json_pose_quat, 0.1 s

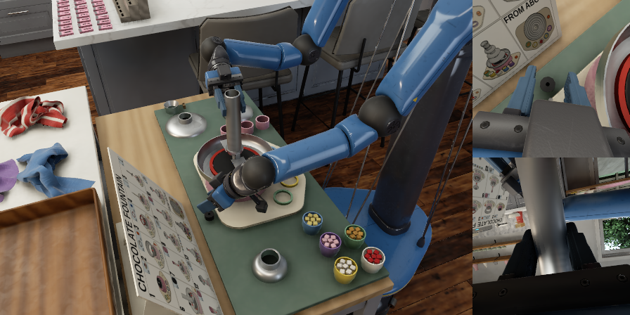R 564 4 283, 9 95 -30, -100 10 0, 41. L 683 113 85, 42 -51 -75, -77 -64 0, 41. Base. Camera 845 814 835, -25 -72 -64, -93 36 -3
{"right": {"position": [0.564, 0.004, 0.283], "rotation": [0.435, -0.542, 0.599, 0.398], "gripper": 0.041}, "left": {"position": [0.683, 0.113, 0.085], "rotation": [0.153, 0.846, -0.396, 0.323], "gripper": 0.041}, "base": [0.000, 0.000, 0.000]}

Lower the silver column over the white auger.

{"right": {"position": [0.562, 0.004, 0.281], "gripper": 0.031}}
